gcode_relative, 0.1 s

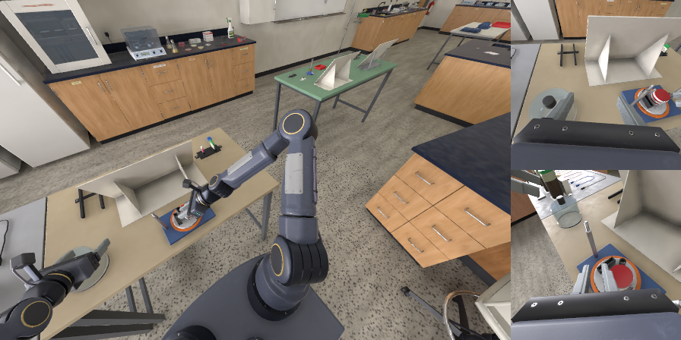R 464 -11 123, 36 70 -62, 85 -52 -9, 21. L 465 256 200, 80 -21 -57, -25 -97 0, 81. Base. Head -37 49. Camera 35 -47 742, 52 -40 -75, -61 -80 0

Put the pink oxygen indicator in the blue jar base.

T1 G91 G1 X17.1 Y-15.5 Z13.5 A-0.5 B-0.5 C-2.5 S25.3
